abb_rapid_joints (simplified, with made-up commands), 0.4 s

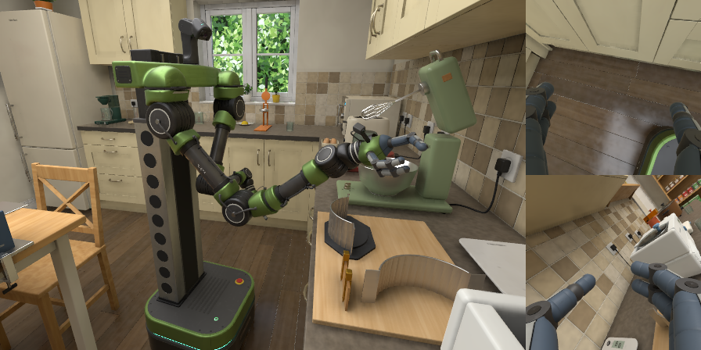R joints 0 35 95 121 20 -17, 785 -370 1161, 56 -82 13, -62 -52 -59, 40, tips 0 -29 145, 12 28 146, -12 28 147. L joints 87 -37 122 37 -102 9, 217 377 598, 47 36 -81, 32 -92 -23, 126, tips 0 75 145, 12 -74 147, -12 -74 147. Torso joints 442. Base. Camera 676 -995 1307, -31 89 -33, 94 33 1
T_ROB_R: MoveAbsJ [0.3,35.3,94.9,120.5,19.7,-16.6], v10, fine, tool0;
T_ROB_R: g_MoveTo 40.1;
T_ROB_R: Set_thumb [0.0,-29.1,145.1];
T_ROB_R: Set_index [11.5,27.9,146.3];
T_ROB_R: Set_middle [-11.5,28.2,146.7];
T_ROB_L: MoveAbsJ [86.6,-37.2,122.1,36.7,-102.3,8.9], v10, fine, tool0;
T_ROB_L: g_MoveTo 126.1;
T_ROB_L: Set_thumb [0.0,75.2,145.4];
T_ROB_L: Set_index [11.5,-74.1,146.5];
T_ROB_L: Set_middle [-11.5,-74.1,146.5];
Set_torso [441.9];
Set_base [0.0,0.0,0.0];

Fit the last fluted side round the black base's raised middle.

T_ROB_R: MoveAbsJ [8.8,38.3,85.8,105.3,-3.9,6.9], v200, fine, tool0;
T_ROB_R: g_MoveTo 40.0;
T_ROB_R: Set_thumb [0.0,-29.3,145.1];
T_ROB_R: Set_index [11.5,28.0,146.2];
T_ROB_R: Set_middle [-11.5,28.3,146.6];
Set_base [0.1,-0.2,0.0];
